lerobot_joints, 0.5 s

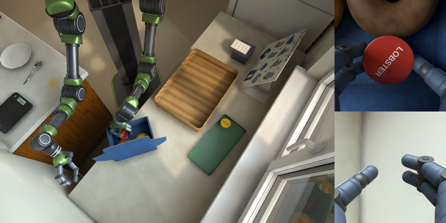R joints 25 43 75 39 -93 -4, 824 -413 1011, 96 14 -24, 28 -50 82, 30, tips 0 -24 146, 12 22 147, -12 22 146. L joints -31 33 82 32 -86 113, 607 -148 832, 24 -4 -97, -15 -99 0, 49, tips 0 32 145, 12 -35 146, -12 -33 146. Torso joints 498. Base. Camera 1046 45 2120, -36 8 -93, 28 96 -3
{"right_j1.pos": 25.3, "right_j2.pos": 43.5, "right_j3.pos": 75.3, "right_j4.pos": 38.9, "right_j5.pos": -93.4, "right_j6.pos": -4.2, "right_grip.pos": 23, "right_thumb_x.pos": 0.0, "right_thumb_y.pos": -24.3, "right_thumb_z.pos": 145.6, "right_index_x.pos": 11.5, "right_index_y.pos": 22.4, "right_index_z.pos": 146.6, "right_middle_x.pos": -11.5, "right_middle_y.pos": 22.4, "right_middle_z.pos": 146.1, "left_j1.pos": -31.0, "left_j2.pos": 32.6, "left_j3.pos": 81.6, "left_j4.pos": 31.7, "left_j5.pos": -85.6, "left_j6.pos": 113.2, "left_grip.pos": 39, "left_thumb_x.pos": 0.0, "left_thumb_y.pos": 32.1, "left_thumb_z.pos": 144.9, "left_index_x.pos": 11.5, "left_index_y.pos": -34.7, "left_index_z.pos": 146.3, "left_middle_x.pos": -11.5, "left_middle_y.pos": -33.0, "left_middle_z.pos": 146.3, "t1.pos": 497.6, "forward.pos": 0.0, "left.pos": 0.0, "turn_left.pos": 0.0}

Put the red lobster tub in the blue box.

{"right_j1.pos": 25.3, "right_j2.pos": 43.5, "right_j3.pos": 75.3, "right_j4.pos": 38.9, "right_j5.pos": -93.4, "right_j6.pos": -4.2, "right_grip.pos": 23, "right_thumb_x.pos": 0.0, "right_thumb_y.pos": -24.4, "right_thumb_z.pos": 145.6, "right_index_x.pos": 11.5, "right_index_y.pos": 22.5, "right_index_z.pos": 146.5, "right_middle_x.pos": -11.5, "right_middle_y.pos": 22.3, "right_middle_z.pos": 146.2, "left_j1.pos": -31.0, "left_j2.pos": 32.6, "left_j3.pos": 81.7, "left_j4.pos": 31.7, "left_j5.pos": -85.6, "left_j6.pos": 113.2, "left_grip.pos": 45, "left_thumb_x.pos": 0.0, "left_thumb_y.pos": 36.8, "left_thumb_z.pos": 145.1, "left_index_x.pos": 11.5, "left_index_y.pos": -39.4, "left_index_z.pos": 146.4, "left_middle_x.pos": -11.5, "left_middle_y.pos": -37.8, "left_middle_z.pos": 146.9, "t1.pos": 497.6, "forward.pos": 0.0, "left.pos": 0.1, "turn_left.pos": 0.0}
